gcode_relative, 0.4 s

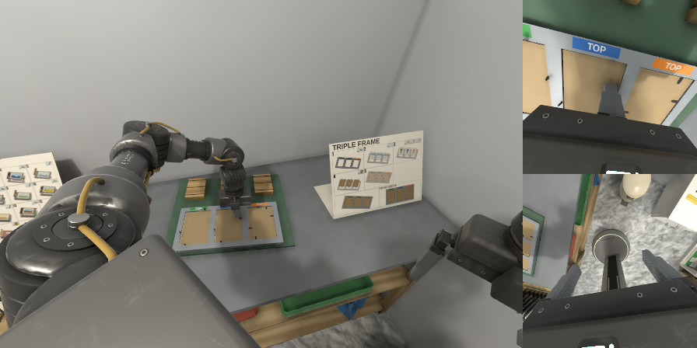R 380 -73 408, 0 0 -100, 0 -100 0, 110. L 461 496 39, 0 0 -100, 73 -68 0, 0. Head 42 41. Camera 113 56 731, 56 50 -66, 67 -74 0

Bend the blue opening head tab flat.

T1 G91 G1 X0.0 Y-0.1 Z0.0
T2 G91 G1 X26.9 Y41.8 Z5.9
